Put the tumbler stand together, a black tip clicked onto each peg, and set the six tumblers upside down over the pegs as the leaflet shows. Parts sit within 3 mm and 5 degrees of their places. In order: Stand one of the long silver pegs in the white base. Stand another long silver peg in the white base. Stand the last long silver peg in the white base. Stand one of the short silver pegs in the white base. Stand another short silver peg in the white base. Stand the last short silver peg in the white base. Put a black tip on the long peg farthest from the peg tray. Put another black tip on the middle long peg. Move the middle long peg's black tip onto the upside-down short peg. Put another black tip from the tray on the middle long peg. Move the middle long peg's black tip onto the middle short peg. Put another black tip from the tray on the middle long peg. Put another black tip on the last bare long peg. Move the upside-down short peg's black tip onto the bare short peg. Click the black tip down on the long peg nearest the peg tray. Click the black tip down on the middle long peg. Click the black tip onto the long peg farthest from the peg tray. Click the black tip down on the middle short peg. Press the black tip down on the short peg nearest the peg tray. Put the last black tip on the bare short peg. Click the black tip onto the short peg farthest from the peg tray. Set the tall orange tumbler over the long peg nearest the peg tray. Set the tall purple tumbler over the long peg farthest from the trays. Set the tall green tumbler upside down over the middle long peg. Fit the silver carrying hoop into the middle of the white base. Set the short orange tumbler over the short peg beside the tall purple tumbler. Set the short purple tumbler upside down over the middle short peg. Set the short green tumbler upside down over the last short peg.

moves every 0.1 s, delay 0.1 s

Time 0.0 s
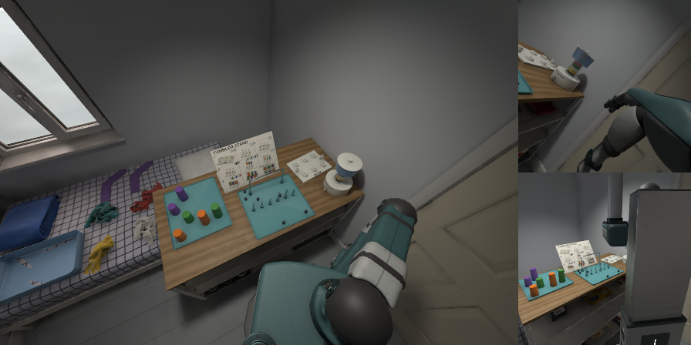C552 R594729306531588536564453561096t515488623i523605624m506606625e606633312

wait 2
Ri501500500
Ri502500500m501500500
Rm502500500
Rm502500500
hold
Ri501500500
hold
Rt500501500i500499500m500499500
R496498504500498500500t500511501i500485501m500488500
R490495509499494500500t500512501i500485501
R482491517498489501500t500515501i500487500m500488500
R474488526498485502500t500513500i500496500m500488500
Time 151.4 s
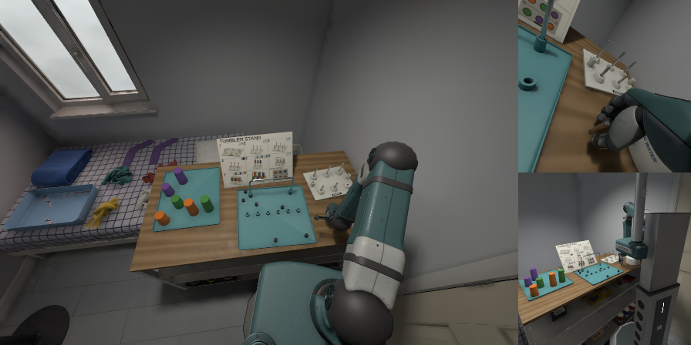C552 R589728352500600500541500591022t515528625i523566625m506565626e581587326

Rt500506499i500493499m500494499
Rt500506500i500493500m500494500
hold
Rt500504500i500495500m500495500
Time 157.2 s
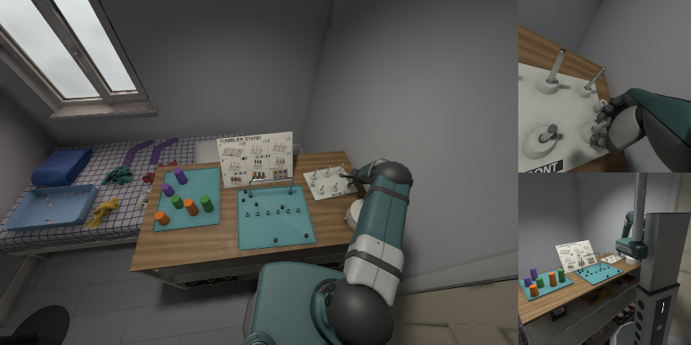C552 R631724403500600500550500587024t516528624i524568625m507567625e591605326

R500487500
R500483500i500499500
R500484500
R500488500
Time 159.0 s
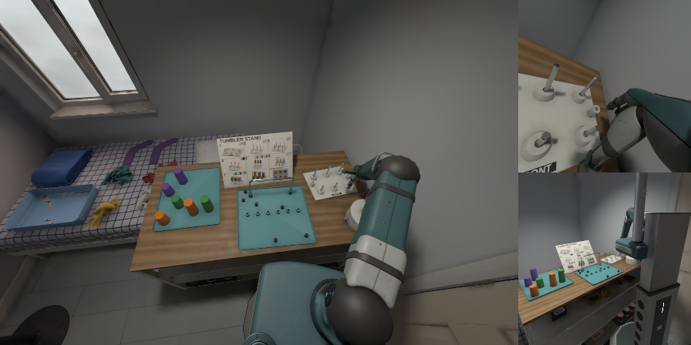C552 R631716403500600500550500587070t515488623i516605624m506543577e590598325

hold
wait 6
R489495497500499500500t500514501i499491501
R477491494500497500500t500517501i499487501
R464490489500495500500t500516501i499488500
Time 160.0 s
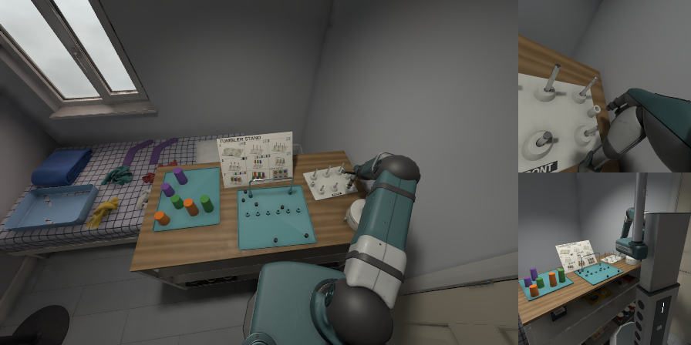C552 R629715403500600500549500587067t515490623i515602625m506544575e589597325

R454492484500494500500t500513500i500494499
R448494481500493500500t500514500i500492499
R447496479499493501500t500513500i500489500
R446498479499493501500t500511500i500489500
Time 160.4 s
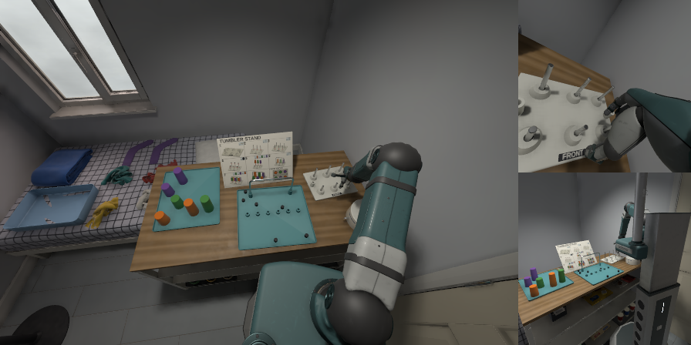C552 R611712397501600500542499591041t515510624i515589625m506544575e582585325

R447500479500492500500t500509500i500488500
R447502479500492500500t500508500i500488500
R446503478499492501500t501499500i501497500m500500499
R447504478499491501500t501505499i501493499m500500497
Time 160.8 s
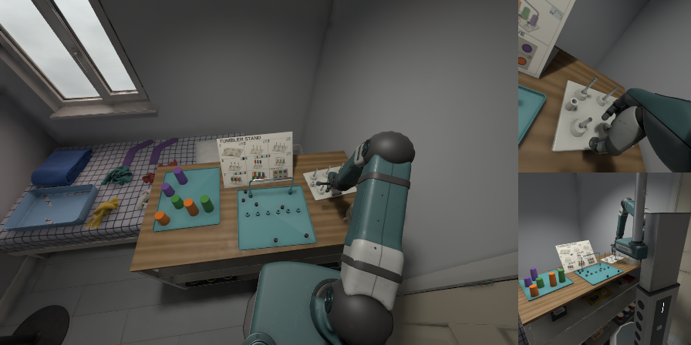C552 R589711387501600501531499595021t515523624i515573626m506543575e573578325

R447505477500490500500t500499500i500498500m500500499
R447508477500490500500t500504499i500494499
R447510477499490501500t499501500i499499500m500500502
R448512478499489501500t500502500i500497500m500500501
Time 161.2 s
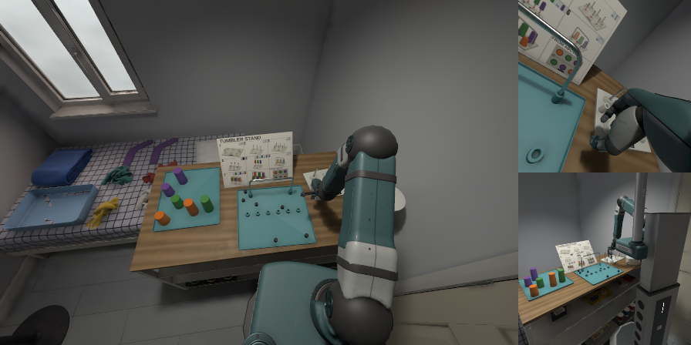C552 R567713377501600500517500598017t515524624i515569625m506543573e562575327

R447514480500489500500i500500501m500500501
R448517486500488501500t500502500i500497500
R451519492500489500500t500498501i499500500
R462515498500491500500t500500501i500501500
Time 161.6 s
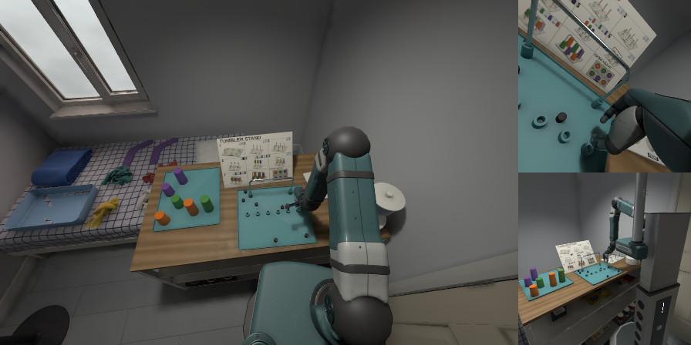C552 R546719369500600500501500600014t515526624i515567626m506543574e549579330

R474510500500494501500
R484505501500497501500
R491503501
hold
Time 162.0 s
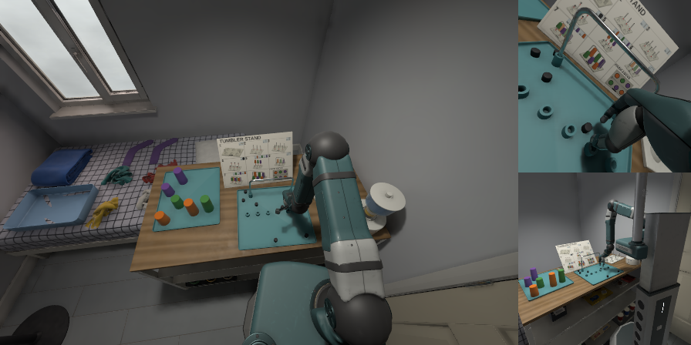C552 R535724369500600500491500600015t515526625i515568626m506543574e542584332

hold
hold
R497507503500499500500
R495516505
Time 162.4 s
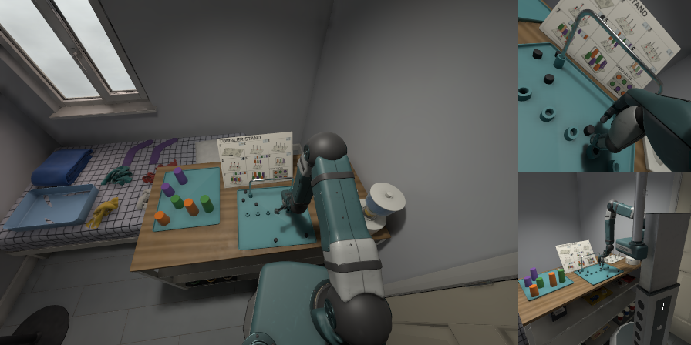C552 R534725369500600500491500600014t515526625i515568626m506543574e541584332

R497519504500499500500
R499517501
R500512499
R500507499
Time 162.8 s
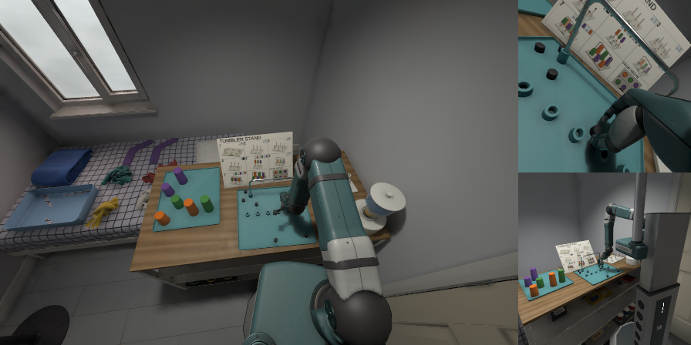C552 R532732370500600500490500599014t515526625i515568626m506543574e540591334

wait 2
R501500500
hold
Rt500507500i500494500
hold
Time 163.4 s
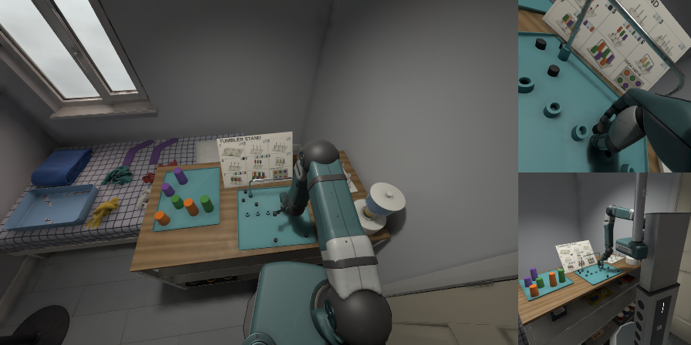C552 R532733370500600500490500599014t515526625i515568626m506543574e540593334

Ri500494500
Rt500506500i500494500
R500500500t500503499i500496499
Rt500507498i501493498m500500498
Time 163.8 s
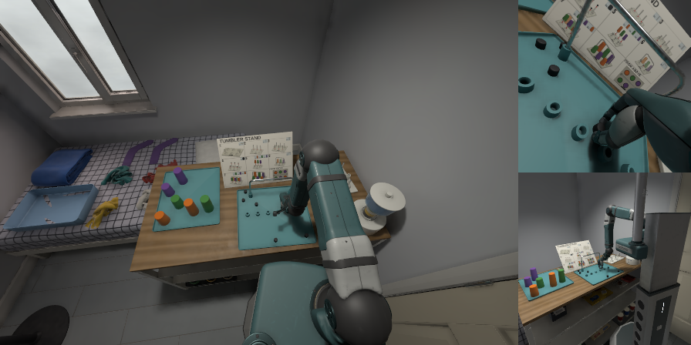C552 R532733370500600500490500599006t515532625i515563626m506543574e540593334

R500499500t501510496i502490496m500500497
R502491501m500500497
R507481502500501500500t501511497i502490497m500500497
R519473506500505500500m500500497
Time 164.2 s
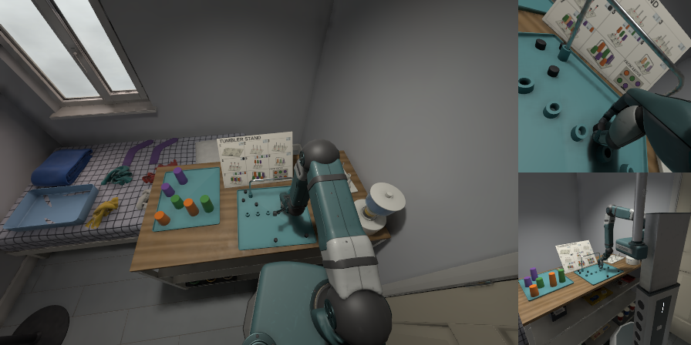C552 R533732370500600500490500599004t515533624i516561625m506543572e540592334

R531470509500508500500m500500497
R539472513500509500500
R543475516500510500500i501490497m500500497
R545478520500510500500
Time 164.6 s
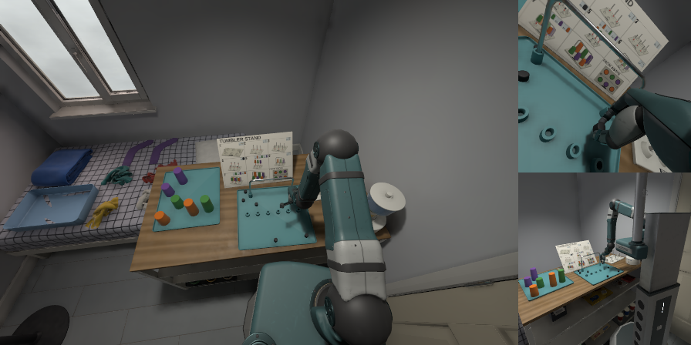C552 R546719375500600500502500600004t515534624i516561626m506544568e551579330

R545481523500509500500
R544484526500508500500m500500497
R544486528500508500500
R543488530500507500500
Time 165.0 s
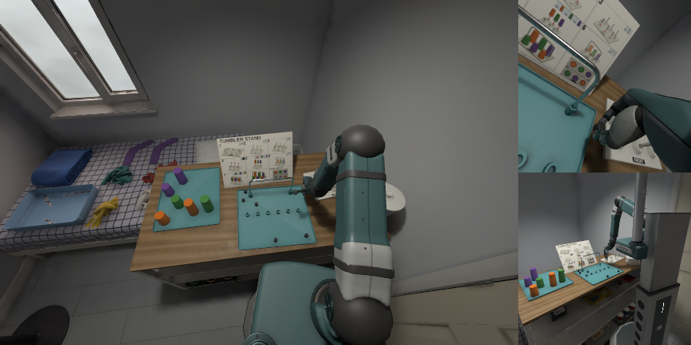C552 R562712384500600500514500599004t515534624i516561626m506544566e558576328

R543489532500507500500m500501498
R543490532500506500500
R542491532500506499500
R542491531501506499500
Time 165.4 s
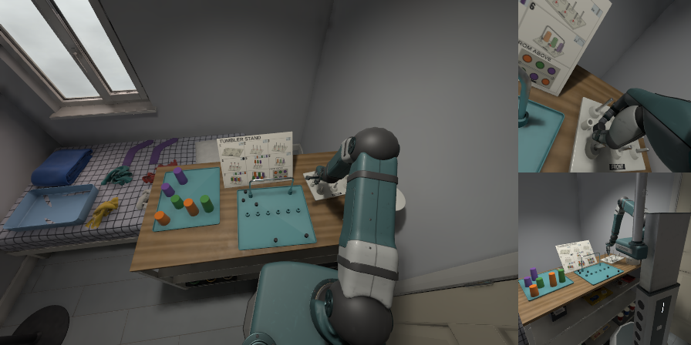C552 R580707397500600499524501597004t515534624i516561626m507545563e566578327

R544492531501506500500
R544493530500505500500
R543494531500505499500
R543495530501505499500
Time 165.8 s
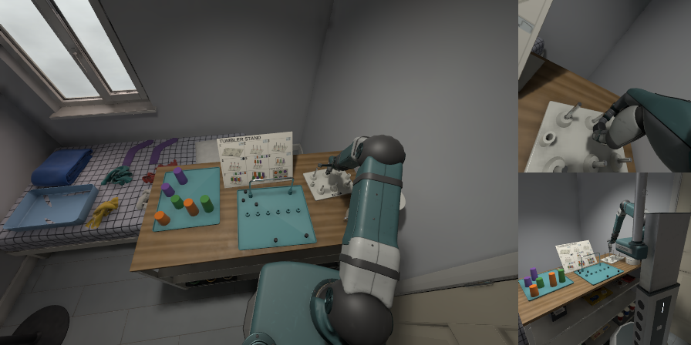C552 R598704411500600499532501595004t515534624i516561626m507545563e574585328

R544497530501505499500
R541500528501504500500
R537503525501504500500
R528505518
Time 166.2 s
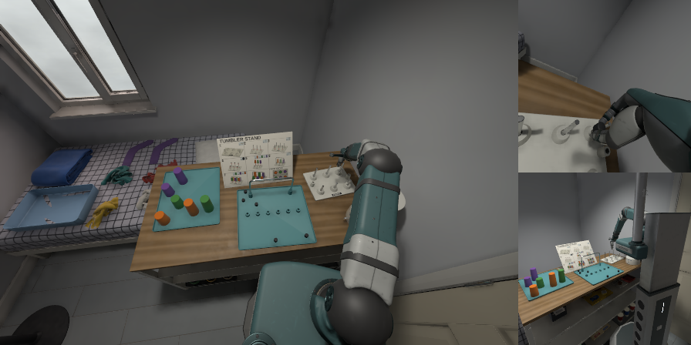C552 R616703423500600499539501592004t515534624i516561626m507545563e580599330

R519505511501501499500
R510503506501501499500
R505502503
hold
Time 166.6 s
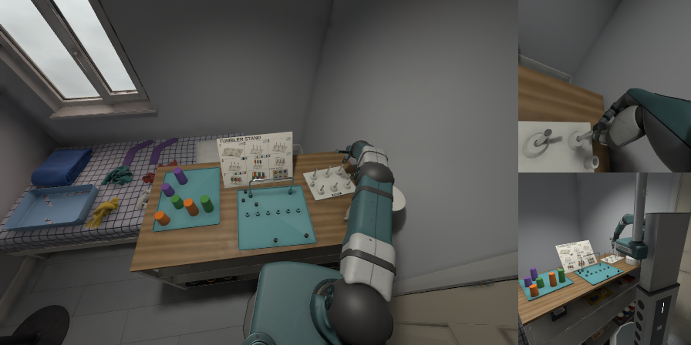C552 R624705429500600500541500591004t515534624i516561626m507545563e583612330

hold
hold
R501503500
R501507500
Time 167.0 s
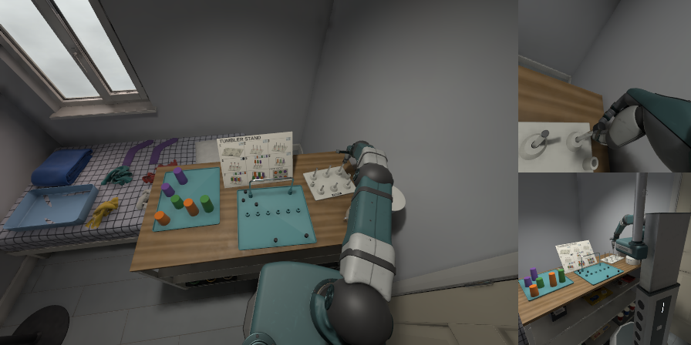C552 R625705429500600500541500591004t515534624i516561626m507545563e584612330

R501509500
R500508500
R500506499
R500504500
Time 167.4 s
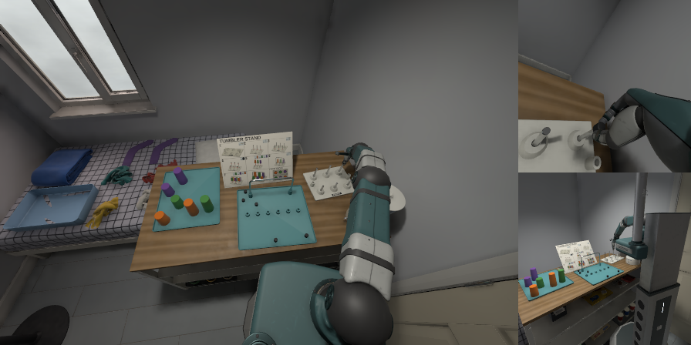C552 R625708429500600500541500591004t515534624i516561626m507545563e584616330

R500503500
hold
Rt502510497
hold
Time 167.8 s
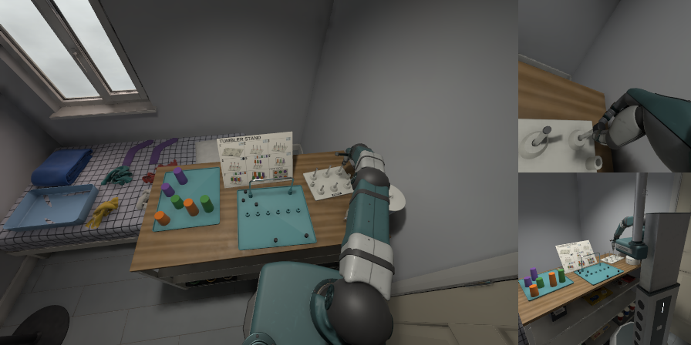C552 R625709429500600500541500591004t515534624i516561626m507545563e584617330

Rt502507498i501492498
Rt500503499i500497499
Rt499499500i500501500
Rt499497500i500503500
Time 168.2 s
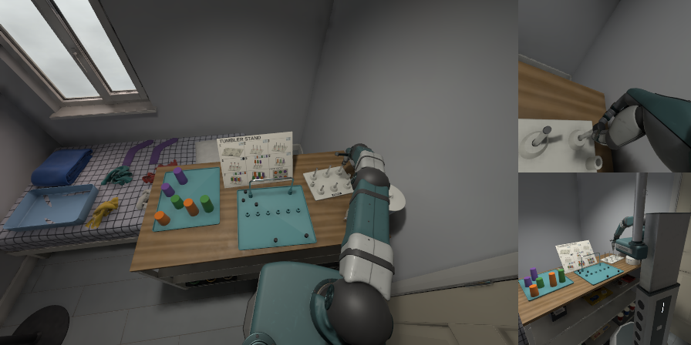C552 R625709429500600500541500591006t516533625i516562626m507545563e584617330

Rt499495500i500505500
Rt500492500i500506500m500499505
Rt500495500i499504500m500499506
Ri499501500m500500506
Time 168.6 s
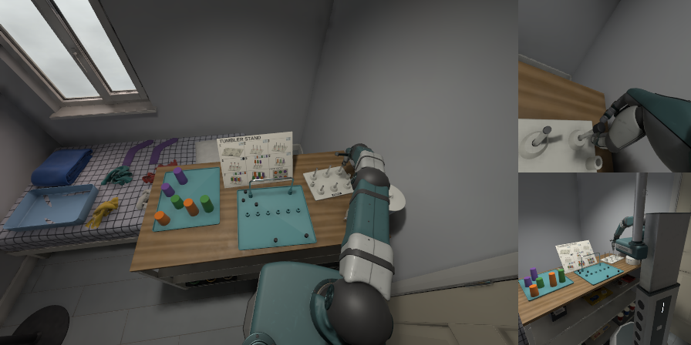C552 R625709429500600500541500591014t515527625i516568626m507544565e584617330

R500499500m500500506
R500491500m500500505
R500483499m500499504
R499480491502501499500m500500502
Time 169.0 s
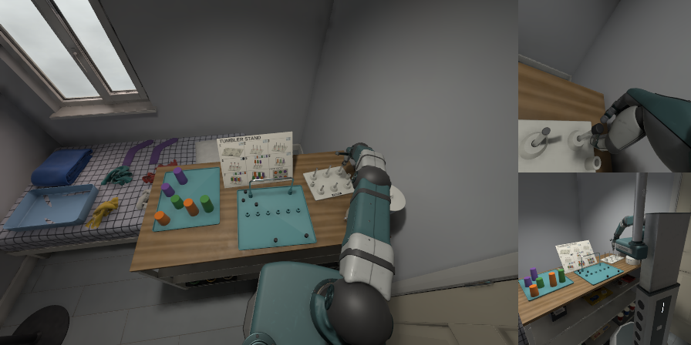C552 R625707429500600500541500591015t515526625i515568626m507543572e584616330

R498483482505501498500m500500502
R497495471509501496500
R496510465511502495500
R496523468511502495500
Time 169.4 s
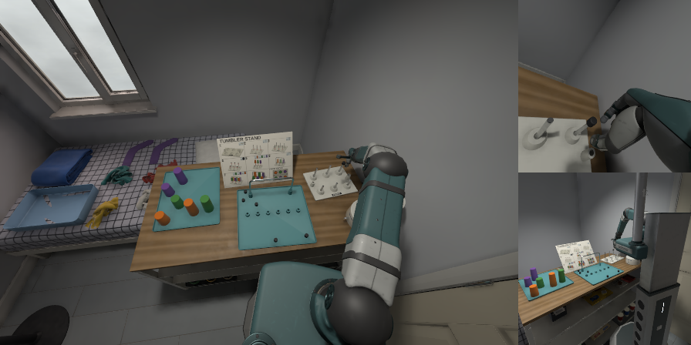C552 R624703421505599510543489590015t515525625i515568626m507543574e584598328

R496530477509501495500
R497526487506500496500
R498518494503500498500
R499509498502500499500
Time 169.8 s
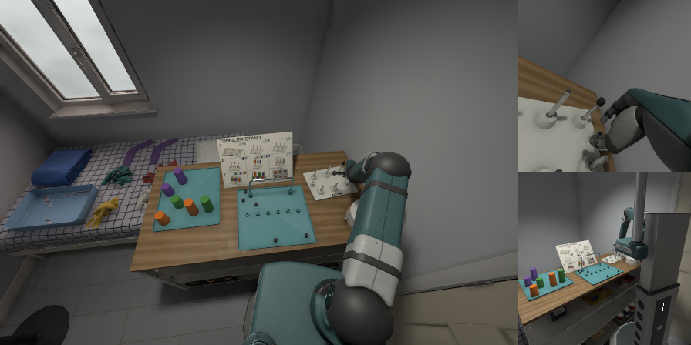C552 R623713413511597522542475587015t515525625i515568626m507543574e585598327

R499506499
hold
hold
hold
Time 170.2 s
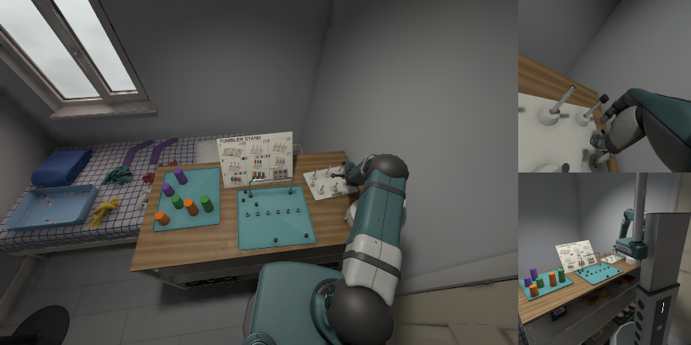C552 R623715412512597523542474587015t515525625i515568626m507543574e585600328

R501500494502501499500
R502500488504501498500
R502501484506501497500
R501501483507501496500
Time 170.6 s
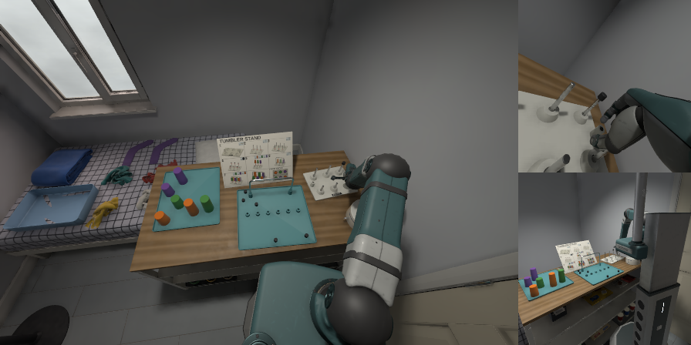C552 R623715409514595527543470585015t515525625i515568626m507543574e586599327

R501501486506501497500
R501501490504501498500
R501501493502501499500
R501501496
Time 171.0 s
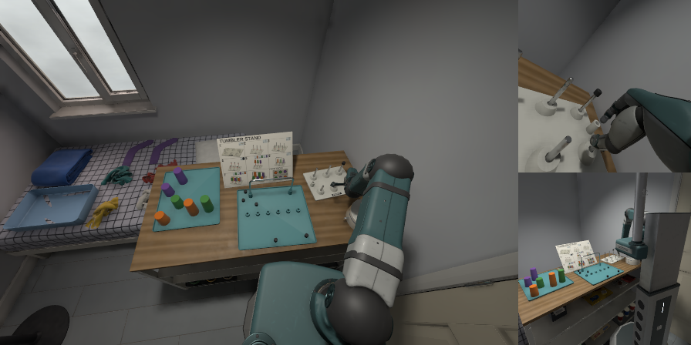C552 R624715404518592534542462582015t515525625i515568626m507543574e587599326

R500500498
R500500499500500500500
R500500500
hold
hold
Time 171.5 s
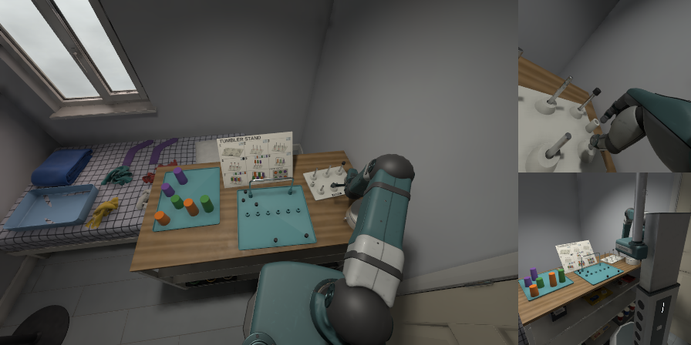C552 R624715403519592534543461582015t515525625i515568626m507543574e587599326

hold
R492497494
R483494486499499501500
R471492480498497501500
R462492477497495501500
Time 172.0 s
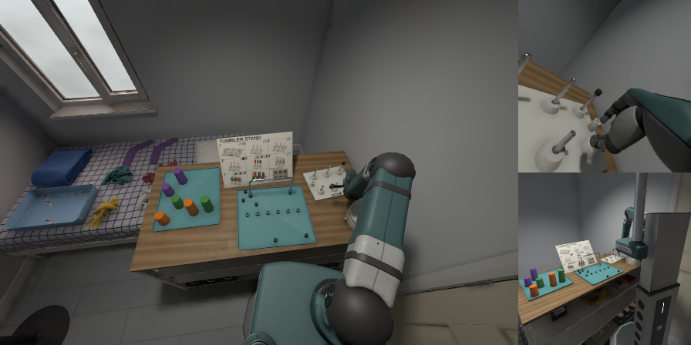C552 R620714401518592534542462582015t515525625i515568626m507543574e586596326

R455495479497494501500
R451499482496493502500
R449502484496492502500
R449504485495492502500
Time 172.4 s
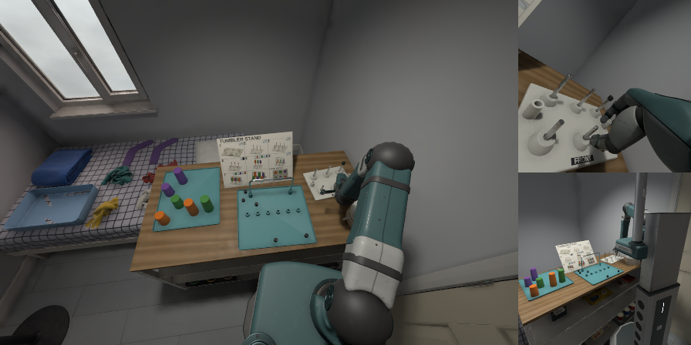C552 R602712391514594531536466587015t515525625i515568626m507543574e579587327

R449505486495492502500
R448505486495491502500
R448505486494491502500
R448506486494490502500
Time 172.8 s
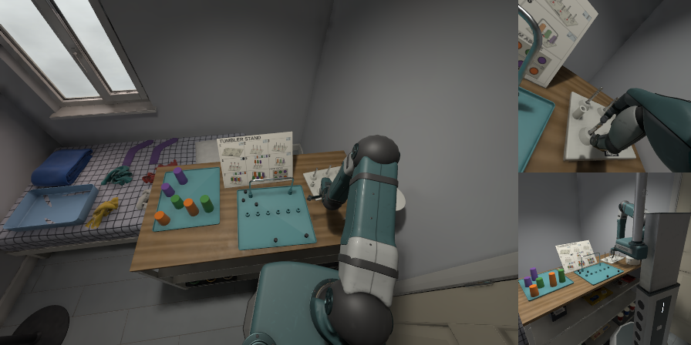C552 R581714385508596526525473593015t515525625i515568626m507543574e569584329

R447506487494490502500
R447507488494489501500
R446507490494488501500
R446508491494488501500
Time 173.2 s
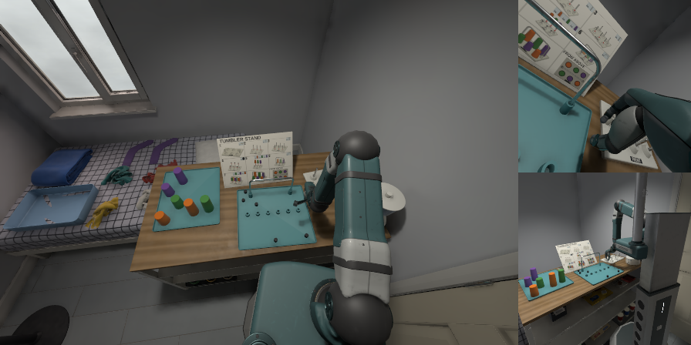C552 R559717379503598518511482598015t515525625i515568626m507543574e557583331

R446508494494488501500
R446508495494488501500
R446508495495488500500
R445508496495488500500
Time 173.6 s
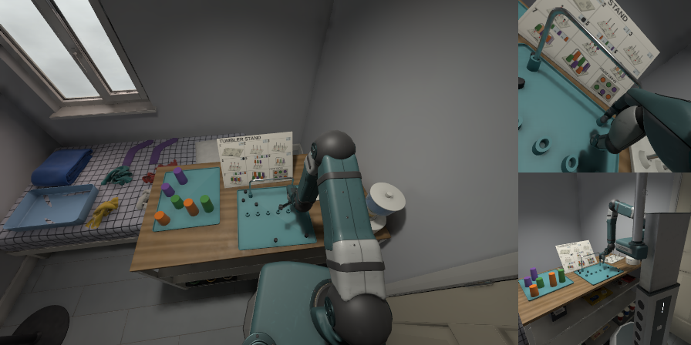C552 R534721375499600509492491599015t515525625i515568626m507543574e540583331

R445507497496488500500
R445507498496488500500
R447506499496489500500
R452504500497490500500
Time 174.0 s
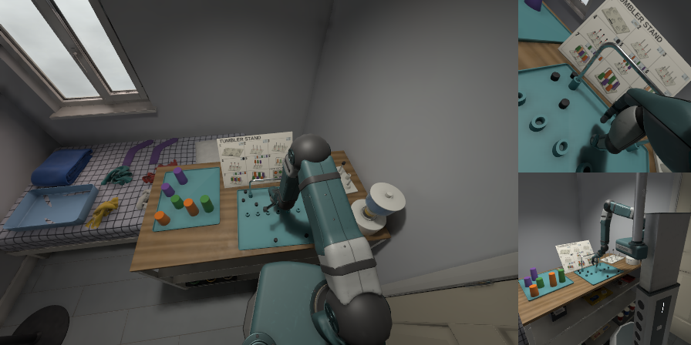C552 R515724374499600503476497597015t515525625i515568626m507543574e529585330

R464502500498493500500
R476501501499495500500
R485500501
R492499500
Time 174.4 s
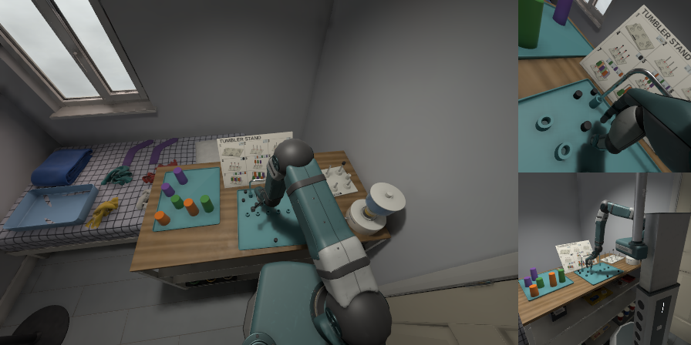C552 R499725374500600500465500594015t515525625i515568626m507543574e520587328

R496499500
R498500500500500500500
hold
hold
